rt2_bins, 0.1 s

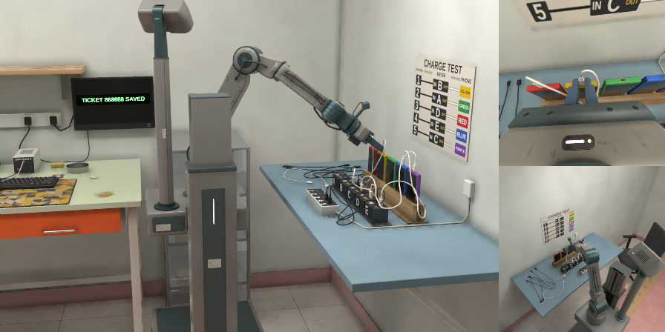R -149 -608 178, -1 -80 -60, -100 1 0, 11. Base. Camera -2159 248 670, 95 -18 -25, -19 -98 0

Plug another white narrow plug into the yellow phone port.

0 128 128 128 128 128 128 255 128 128 128
